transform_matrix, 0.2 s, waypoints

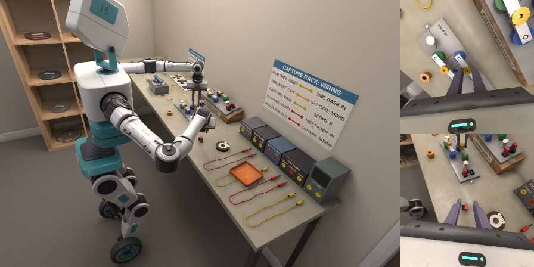R 478 -213 91, 35 55 -75, 84 -54 0, 37. L 603 90 70, 0 0 -100, 88 -48 0, 24. Base. Camera -96 -1124 818, 43 70 -57, 87 -49 7
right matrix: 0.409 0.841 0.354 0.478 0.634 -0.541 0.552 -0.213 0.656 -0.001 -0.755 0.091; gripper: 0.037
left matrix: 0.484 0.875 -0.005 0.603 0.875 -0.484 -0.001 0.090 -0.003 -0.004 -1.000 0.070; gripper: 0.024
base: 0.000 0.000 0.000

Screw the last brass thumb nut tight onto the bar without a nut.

right matrix: 0.409 0.841 0.354 0.478 0.635 -0.541 0.552 -0.213 0.656 -0.001 -0.755 0.092
left matrix: 0.818 0.575 -0.012 0.603 0.575 -0.818 -0.004 0.091 -0.012 -0.003 -1.000 0.069; gripper: 0.000
